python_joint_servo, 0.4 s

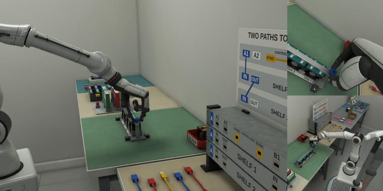R joints 11 -1 117 -8 29 -6, 618 -89 101, 4 0 -100, 98 -21 4, 8, tips 19 45 177, 23 86 178, 9 63 99, -14 59 88, -31 58 80. Torso joints 407. Base. Camera 120 -1239 530, 41 88 -25, 90 -43 -4
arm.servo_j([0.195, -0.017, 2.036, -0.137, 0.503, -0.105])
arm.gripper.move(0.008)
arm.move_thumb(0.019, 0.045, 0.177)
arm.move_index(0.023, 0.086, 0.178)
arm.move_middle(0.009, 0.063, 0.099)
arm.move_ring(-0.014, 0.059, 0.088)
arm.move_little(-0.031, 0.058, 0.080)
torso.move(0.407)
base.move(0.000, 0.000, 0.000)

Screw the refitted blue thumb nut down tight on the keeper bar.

arm.servo_j([0.194, -0.018, 2.036, -0.139, 0.505, -0.102])
arm.gripper.move(0.014)
arm.move_thumb(0.018, 0.041, 0.177)
arm.move_index(0.026, 0.091, 0.178)
arm.move_little(-0.030, 0.058, 0.079)
